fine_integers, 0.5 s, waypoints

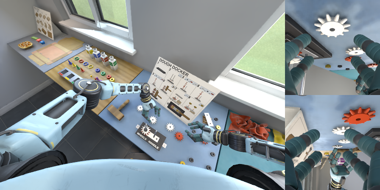R 314 -280 69, 38 63 -68, -86 52 0, 32, tips 19 -25 131, 19 24 131, -19 24 131, -19 -24 131. L 393 -51 54, -45 -35 -82, 61 -79 0, 57, tips 18 37 131, 19 -37 131, -19 -37 131, -19 37 131. Base. Camera 124 2 704, 56 4 -83, 6 -100 0
31399,-27994,6873,-11715,20718,5094,3236,1851,-2465,13072,1857,2391,13128,-1857,2382,13107,-1857,-2420,13109,39268,-5084,5446,26736,9091,-8425,5746,1820,3669,13140,1857,-3697,13122,-1857,-3702,13123,-1857,3700,13084,0,0,0

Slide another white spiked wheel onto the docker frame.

30951,-34272,5434,-6076,23425,2349,3232,1851,-2463,13068,1857,2396,13123,-1857,2330,13140,-1857,-2362,13114,39291,-5077,5439,26746,9102,-8403,5825,1821,3689,13141,1857,-3770,13115,-1857,-3740,13125,-1857,3736,13086,3,5,-2
